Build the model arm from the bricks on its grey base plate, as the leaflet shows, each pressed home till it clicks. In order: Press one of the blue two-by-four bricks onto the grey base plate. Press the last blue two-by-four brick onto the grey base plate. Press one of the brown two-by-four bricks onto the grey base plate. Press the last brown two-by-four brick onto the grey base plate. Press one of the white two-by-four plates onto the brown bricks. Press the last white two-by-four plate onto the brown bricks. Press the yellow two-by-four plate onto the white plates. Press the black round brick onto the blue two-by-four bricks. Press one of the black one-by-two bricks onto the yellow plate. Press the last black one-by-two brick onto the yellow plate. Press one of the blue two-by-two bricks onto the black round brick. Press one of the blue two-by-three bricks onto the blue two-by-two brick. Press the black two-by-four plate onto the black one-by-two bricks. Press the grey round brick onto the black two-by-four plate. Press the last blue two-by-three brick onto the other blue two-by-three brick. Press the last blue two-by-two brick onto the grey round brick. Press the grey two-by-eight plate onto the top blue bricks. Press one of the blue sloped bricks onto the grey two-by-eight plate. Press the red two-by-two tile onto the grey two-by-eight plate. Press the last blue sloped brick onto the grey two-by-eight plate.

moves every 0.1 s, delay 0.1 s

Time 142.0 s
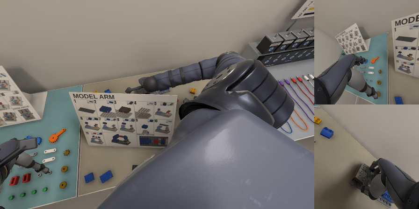C562 R481663358499600500466500594008t518531606i518562607m507545562r490543556l478542551e567590340 L406608261500600500573500431096t515512623i521394624m504394625r487393622l472396602e415618189 E454562

R501500501
R501497502
R500499502
R500503500
R501507499
R501510499
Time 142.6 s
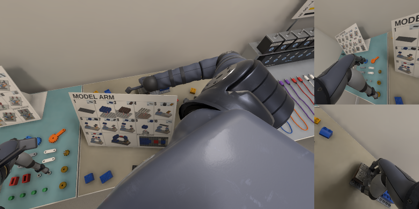C562 R481663359500600500466500594008t518531607i518562608m507545562r490543556l478542551e567590340 L406608261500600500573500431096t515512623i521394624m504394625r487393622l472396602e415618189 E454562

R502514499
R503518499
R503520500
R503521500
hold
